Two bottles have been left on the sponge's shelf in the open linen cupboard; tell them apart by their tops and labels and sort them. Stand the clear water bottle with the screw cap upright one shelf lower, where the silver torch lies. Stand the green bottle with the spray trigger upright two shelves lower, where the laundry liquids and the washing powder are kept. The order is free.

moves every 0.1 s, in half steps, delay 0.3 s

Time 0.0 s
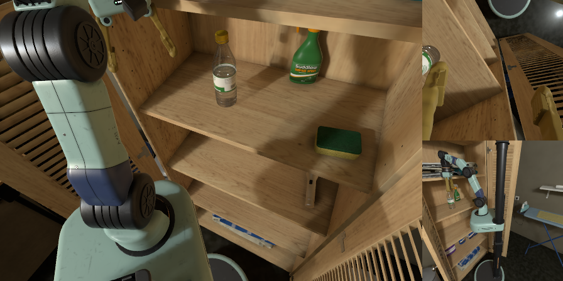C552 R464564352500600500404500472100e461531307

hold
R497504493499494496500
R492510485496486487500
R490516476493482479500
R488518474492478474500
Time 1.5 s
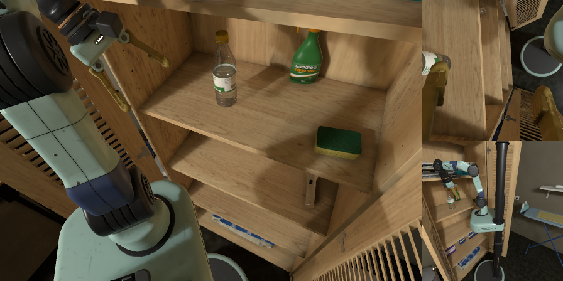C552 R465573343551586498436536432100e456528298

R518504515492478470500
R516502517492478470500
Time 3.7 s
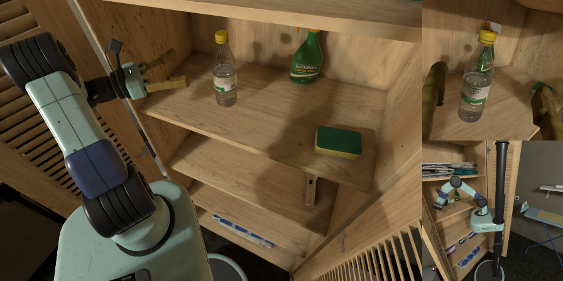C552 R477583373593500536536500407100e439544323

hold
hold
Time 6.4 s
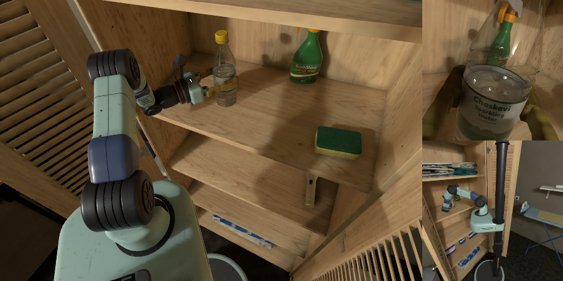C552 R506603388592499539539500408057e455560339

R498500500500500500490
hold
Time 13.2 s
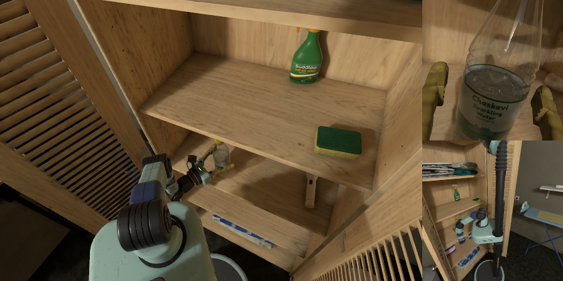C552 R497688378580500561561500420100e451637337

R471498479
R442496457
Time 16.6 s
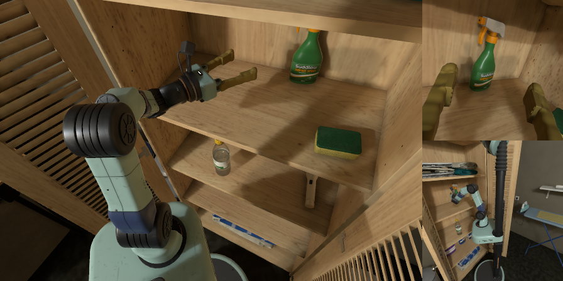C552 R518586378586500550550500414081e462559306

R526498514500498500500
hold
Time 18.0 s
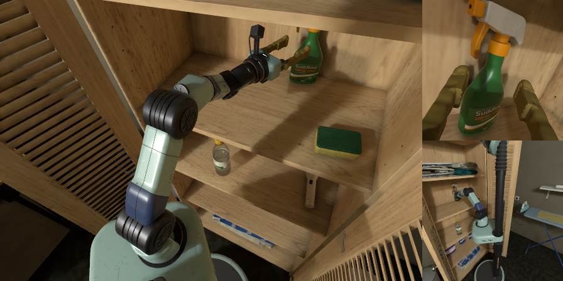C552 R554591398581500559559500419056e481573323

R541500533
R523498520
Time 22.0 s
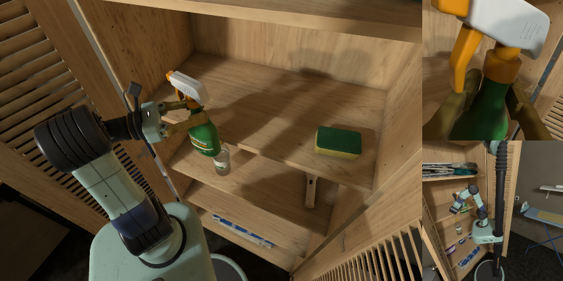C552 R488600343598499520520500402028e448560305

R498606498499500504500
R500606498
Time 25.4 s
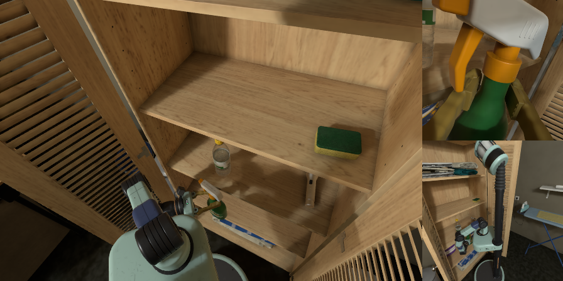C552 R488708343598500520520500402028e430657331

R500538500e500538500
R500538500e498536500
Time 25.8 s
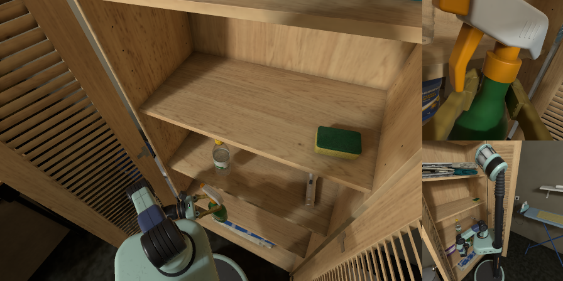C552 R488716343598500520520500402028e431666331

R498542500e500542500
R500540498e500540500
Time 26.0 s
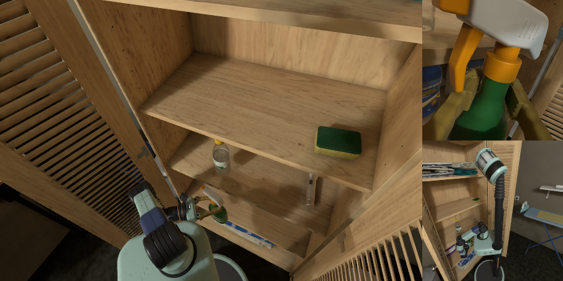C552 R488721343598500520520500402028e430671331

R500540500e500540500
R500542500e500540500
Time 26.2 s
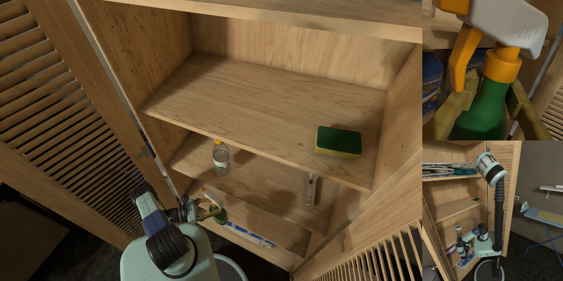C552 R488725343598500520520500402028e430676331

R500540500e500540500
R500536498e498536502
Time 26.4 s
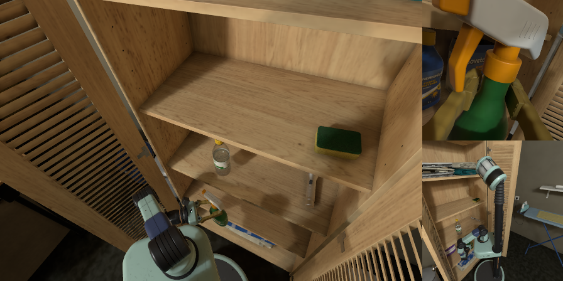C552 R488730343598500520520500402028e430680331

R500538498e498538502
R500542500e500542500
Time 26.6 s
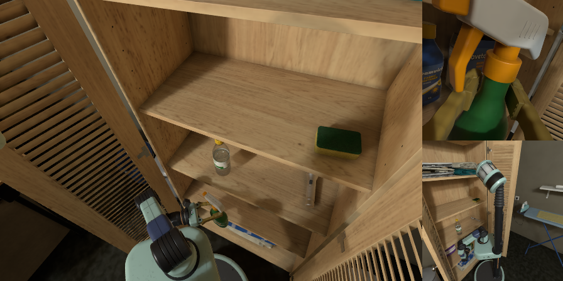C552 R488734343598500520520500402028e430685331

R500538500e500540500
R500538500e500538500
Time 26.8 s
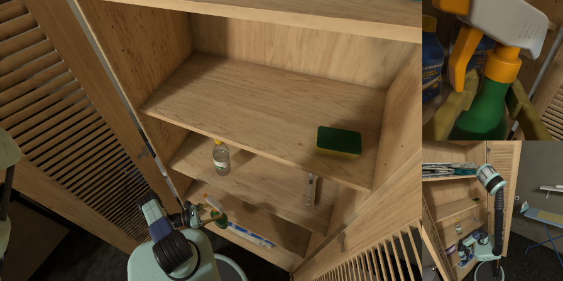C552 R488739343598500520520500402028e430689331

R500538500e500536500
R500536500e500536500
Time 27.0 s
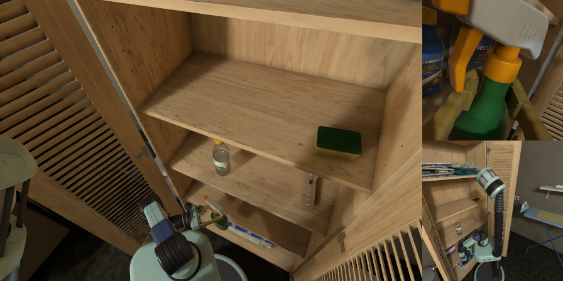C552 R488743343598500520520500402028e430693331

R500534500e498534502
R500528500e497528504
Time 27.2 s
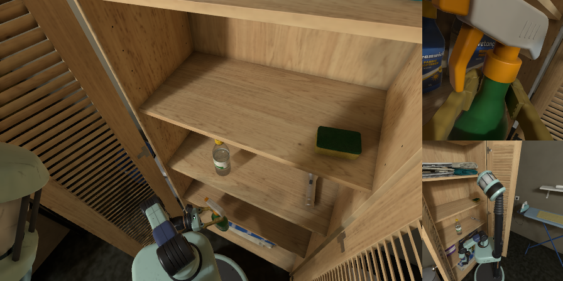C552 R488748343598500520520500402028e430698331

R500520500e497520504
R500512500e498514502
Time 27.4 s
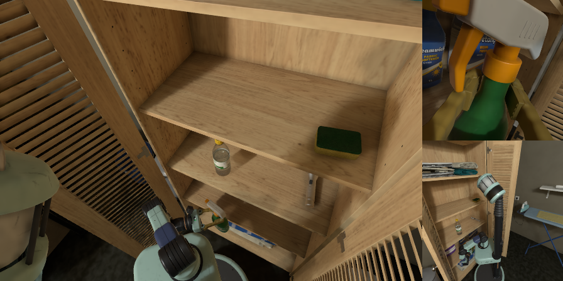C552 R488751343598500520520500402028e430702331

hold
R500500498
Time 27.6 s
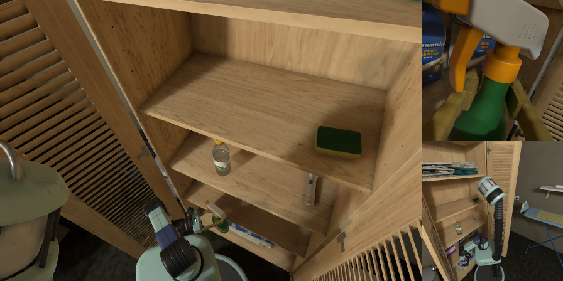C552 R488754343598500520520500402028e430704332

hold
hold
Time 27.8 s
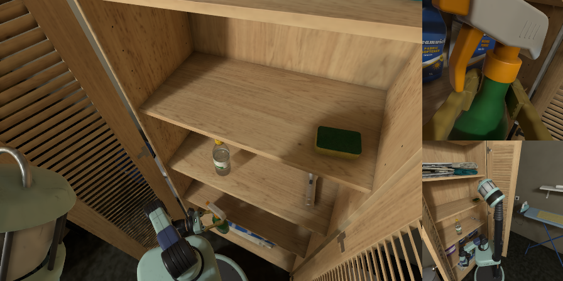C552 R488756343598500520520500402028e430705332

hold
R518500529500494500500
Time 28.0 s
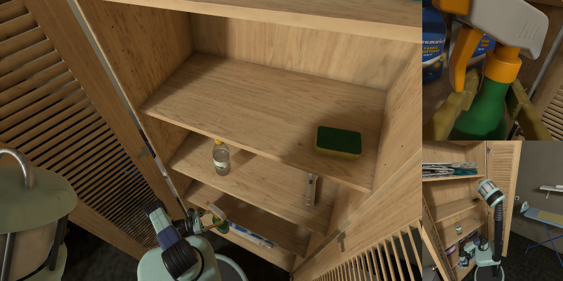C552 R488756343598500520520500402028e430705332

R537498562500486500500
R550498583500480500500
R553498589500476500500
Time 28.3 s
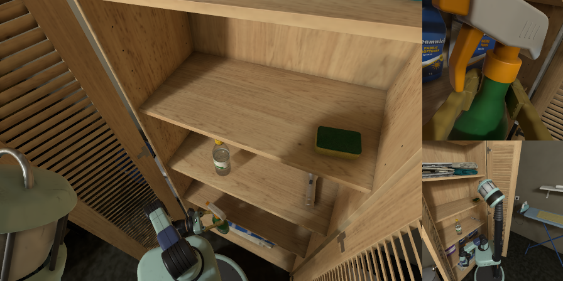C552 R490756345598500521521500402028e432705333

R553498589500476502500
R548500582500478502500
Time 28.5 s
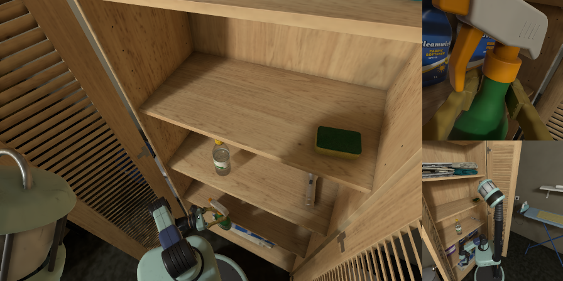C552 R495756354596500527527500404028e439705337

R536506566500482500500
R525514546500488500500
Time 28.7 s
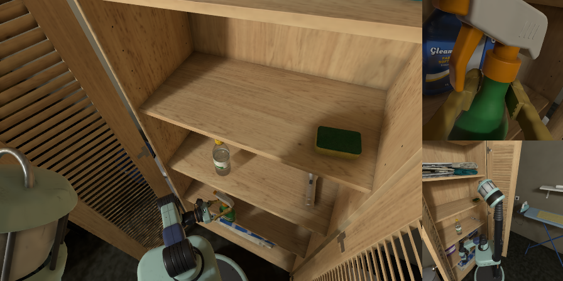C552 R500755361594499533533500406028e447705339

R512524526500492502500
R504530511
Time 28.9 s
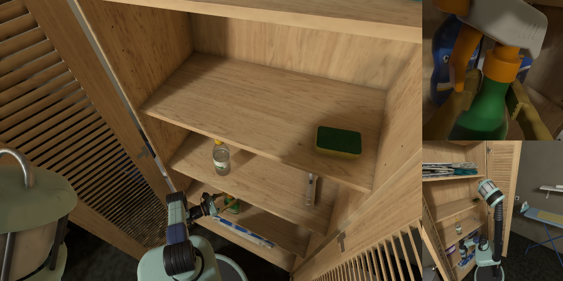C552 R505756369592500539539500408028e453706340

R500520502
hold
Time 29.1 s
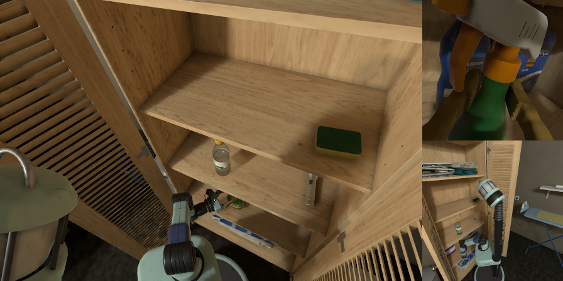C552 R508758374591499542542500409028e455709339

hold
R500500500500500500517
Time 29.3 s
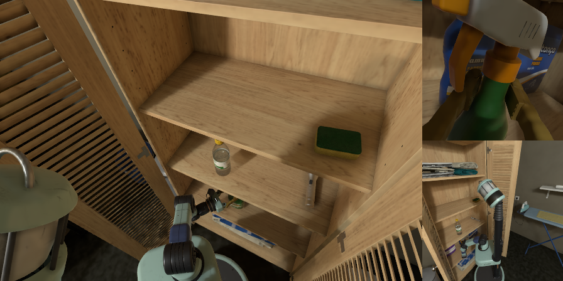C552 R508761374590500543543500410028e456711338

hold
hold
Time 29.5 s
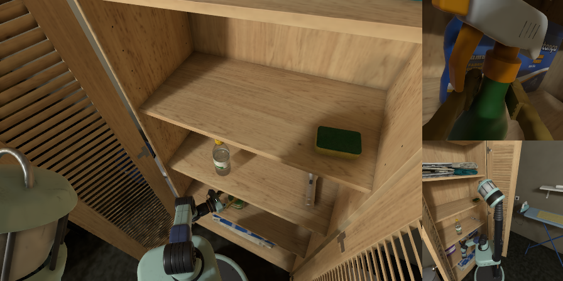C552 R508761374590500544544500410028e456711338

hold
hold
hold
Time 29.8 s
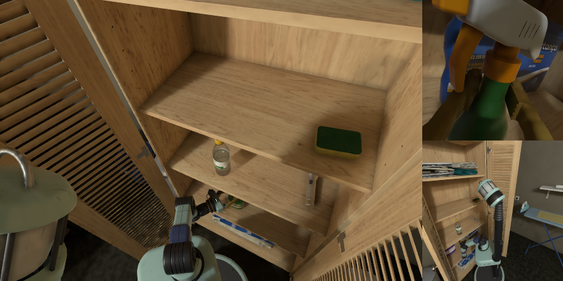C552 R508761374590500544544500410028e456711338

R494502497
R474508488
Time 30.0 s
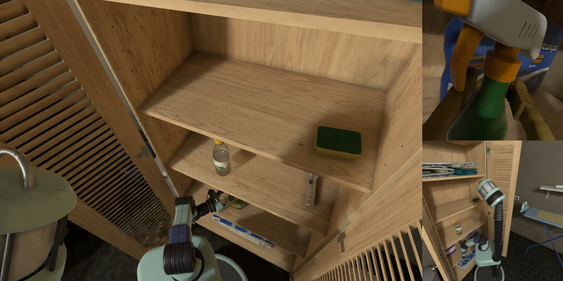C552 R508761374590500544544500410045e456711338

R449510476500500500536
R429506465
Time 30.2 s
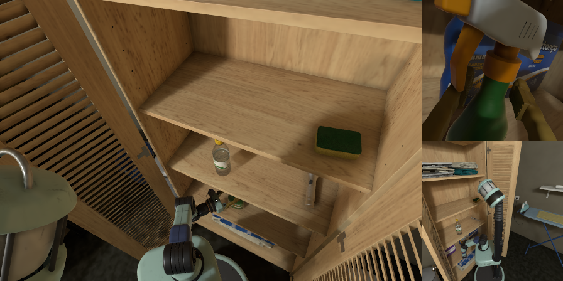C552 R507761374590500544544500410045e455711338

R417500459
R419492461
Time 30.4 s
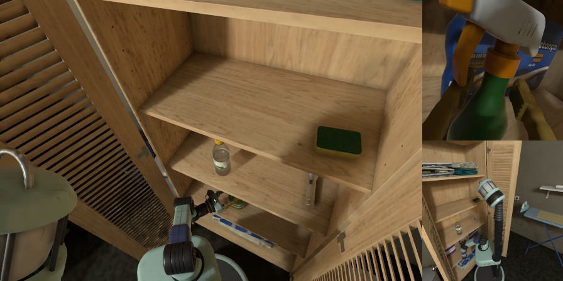C552 R502763372590500544544500410045e451712337

R429486465
R446486471
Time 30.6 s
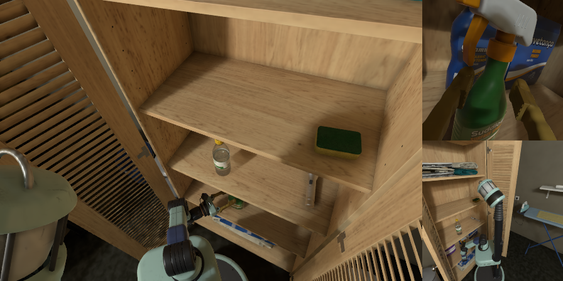C552 R495763368590500544544500410055e442712335

R461488480
R479492491
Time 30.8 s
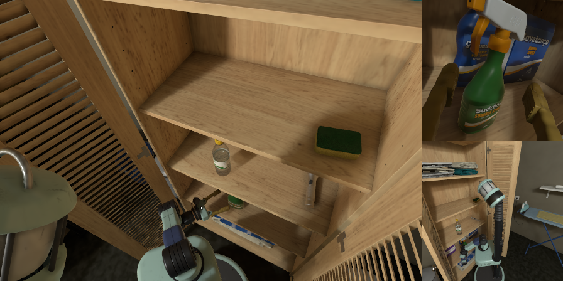C552 R487762364590500544544500410081e435710332

hold
R500500500
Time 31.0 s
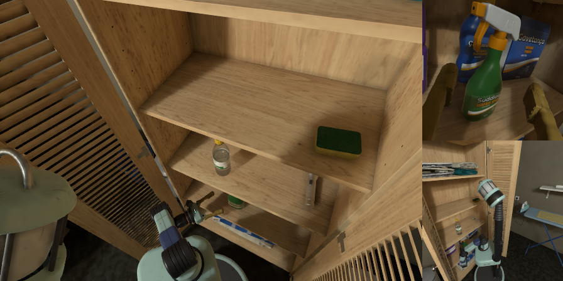C552 R480760361590500544544500410081e431709330

hold
hold
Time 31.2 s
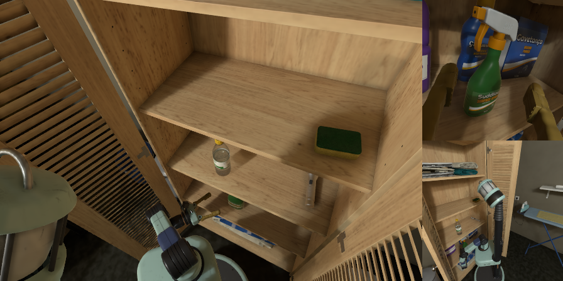C552 R480760361590500544544500410081e430709330

hold
hold
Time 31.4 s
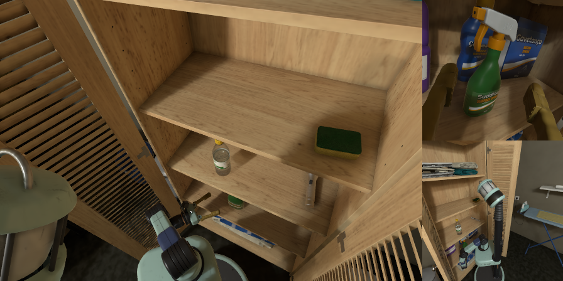C552 R480760361590500544544500410081e430709330

hold
hold
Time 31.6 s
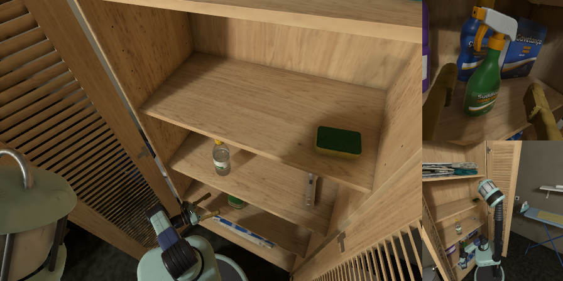C552 R480760361590500544544500410081e430709330

hold
hold
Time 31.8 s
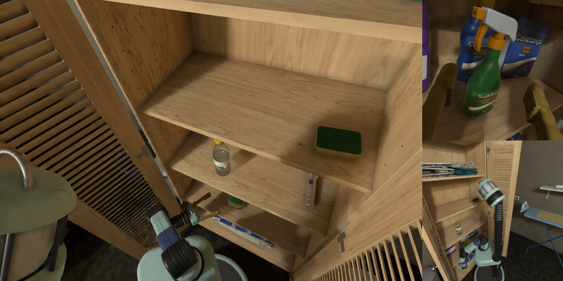C552 R480760361590500544544500410081e430709330

hold
hold
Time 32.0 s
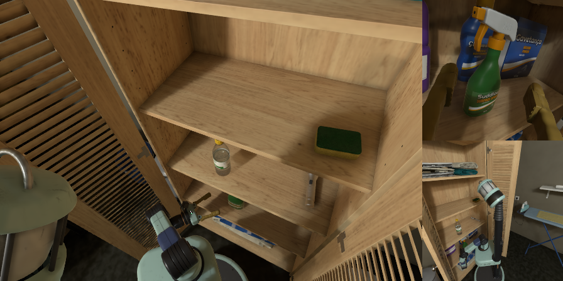C552 R480760361590500544544500410081e430709330

done
